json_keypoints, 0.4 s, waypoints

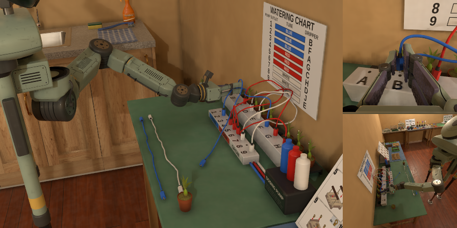R 940 44 108, 100 -5 -6, -5 -100 0, 11. Base. Camera 133 -1215 720, 34 83 -44, 91 -41 -6
{"arm": {"points": [820.6, 50.1, 114.7, 941.0, 59.9, 107.5, 939.5, 28.7, 107.5]}, "base": [0.0, 0.0, 0.000]}

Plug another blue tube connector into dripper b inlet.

{"arm": {"points": [822.2, 49.3, 114.9, 942.3, 53.3, 107.6, 941.3, 33.3, 107.7]}}
